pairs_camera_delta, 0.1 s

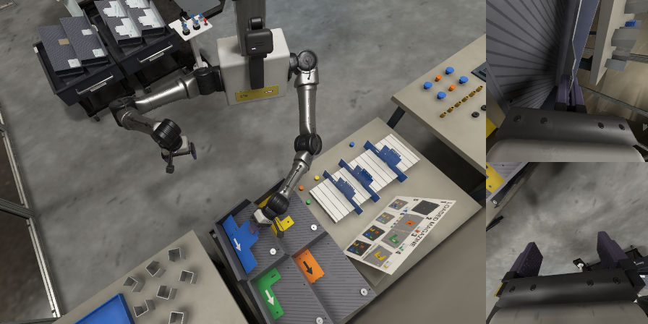R -245 -22 1080, 8 44 89, -98 17 0, 94. L 43 297 1199, -60 72 35, -67 -21 -71, 1. Base. Camera 1385, -8 -44 -89

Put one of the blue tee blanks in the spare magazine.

R: position x=+0 y=+0 z=+0 | L: position x=+0 y=+3 z=+7 rotation rx=-0.5 ry=-1.1 rz=+0.0 grip=-1 | base forward=+0 left=+0 turn_left=+0.0
